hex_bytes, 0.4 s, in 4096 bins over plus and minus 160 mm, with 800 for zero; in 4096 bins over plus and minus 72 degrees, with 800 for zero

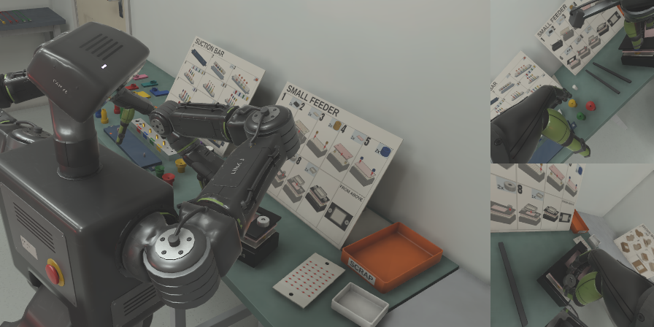R -38 658 971, 5 100 -2, 94 -5 -34, 19, tips 16 30 123, 23 64 124, 5 64 124, -10 40 61, -21 39 55. L -247 603 1158, 0 100 0, -92 0 -40, 96, tips 15 12 123, 21 -106 124, 4 -106 125, -13 -107 122, -28 -104 102. Base. Camera 1563, 2 50 87, 100 -5 0

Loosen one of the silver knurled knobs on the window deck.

7FC8087FA7FD82754CF758008008008008008008008008008018057E77F980D7E58088077FB800800800000800800800800800800800800800800800800800800800800800800
